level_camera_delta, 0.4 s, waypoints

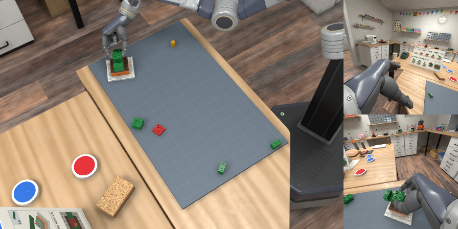R -232 1039 883, 9 74 -66, -99 -1 -14, 15, tips 16 25 124, 15 65 125, 7 45 62, -10 43 56, -22 42 50. L 407 839 479, -77 64 -4, 21 30 93, 96, tips 15 12 123, 21 -106 124, 4 -106 125, -13 -107 122, -28 -104 102. Base. Camera 1125, -3 85 52, 100 4 0

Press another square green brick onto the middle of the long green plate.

R500512500499501499485t501523493i504479493m500500500r500500500l501500500 L498500500 B500500500
